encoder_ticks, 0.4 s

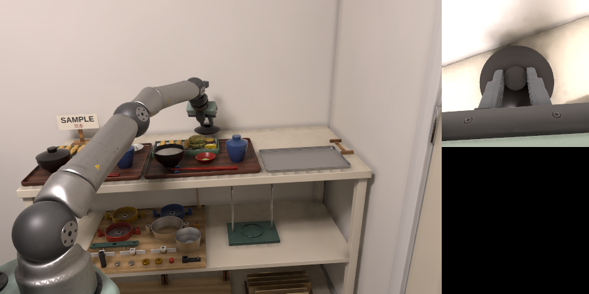R joints -30 67 -30 29 40 50 -20, 823 356 883, 53 32 -79, 52 -86 0, 30. Torso joints 382. Base. Camera -138 -672 1333, 66 65 -37, 69 -72 -4
1701,2815,1703,2384,2501,2620,1823,30,382,0,0,2048

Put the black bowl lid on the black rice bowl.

1622,2633,1693,2677,2522,2547,1726,28,382,0,0,2048
